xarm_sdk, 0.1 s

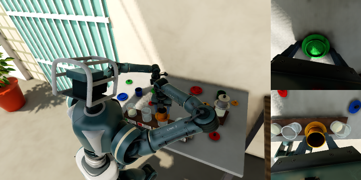R 357 -125 173, 1 0 -100, 50 -86 1, 57. L 596 136 15, -1 0 -100, -60 -80 0, 103. Base. Camera -143 -558 964, 45 59 -67, 72 -69 -13
right.set_servo_cartesian([357.1, -124.6, 172.5, 179.6, -0.1, 30.1])
right.set_gripper_position(439)
left.set_servo_cartesian([596.4, 136.0, 15.0, 179.8, 0.2, -36.9])
left.set_gripper_position(792)
base.move(0.0, 0.0, 0.0)

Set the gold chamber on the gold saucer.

right.set_servo_cartesian([357.1, -124.5, 171.5, 179.6, 0.3, 30.1])
right.set_gripper_position(578)
left.set_servo_cartesian([596.4, 135.9, 16.0, 179.8, 0.2, -36.9])
left.set_gripper_position(630)
base.move(-0.1, -0.1, 0.0)
